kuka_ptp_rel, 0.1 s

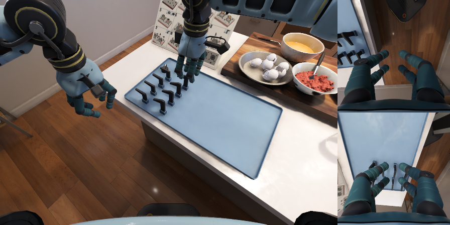R joints 114 20 -107 81 -67 86 86, 508 -64 192, 0 0 -100, -88 48 0, 20, tips 19 -18 131, 19 18 131, -19 18 131, -19 -18 131. L joints 89 57 -69 125 -79 105 -155, 376 186 198, 1 -2 -100, -71 70 -2, 20, tips 19 18 131, 19 -18 131, -19 -18 131, -19 18 131. Torso joints 749. Base. Head 0 55. Camera 126 0 523, 57 0 -82, 0 -100 0

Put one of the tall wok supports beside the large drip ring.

R: PTP_REL {A1 -1.52, A2 -2.77, A3 -0.26, A4 -3.14, A5 -0.27, A6 -0.74, A7 0.46}
R: GRIP(19.6)
